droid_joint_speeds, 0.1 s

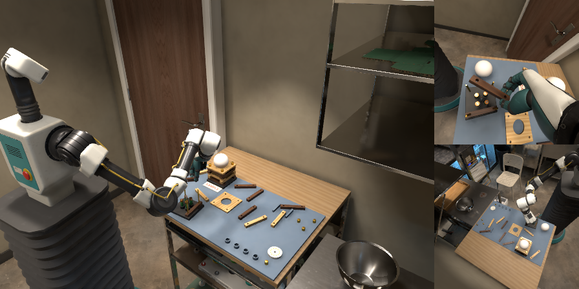R joints 19 45 103 76 -102 -27, 412 -352 160, -29 1 -96, 61 78 -17, 12, tips 15 34 124, 24 60 125, 6 61 125, -10 42 56, -22 41 51. Torso joints 443. Base. Camera -541 -1078 983, 74 47 -48, 51 -86 -5

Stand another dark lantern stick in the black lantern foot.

[0.01, -0.07, 0.21, 0.33, -0.10, -0.79, 1.00, 0.000, 0.000, 0.000, 0.000, 0.000, 0.000, 0.000, 0.000, 0.000, 0.000, 0.000, 0.000, 0.000, 0.000, 0.000, 0.000, 0.000, 0.000, 0.00]
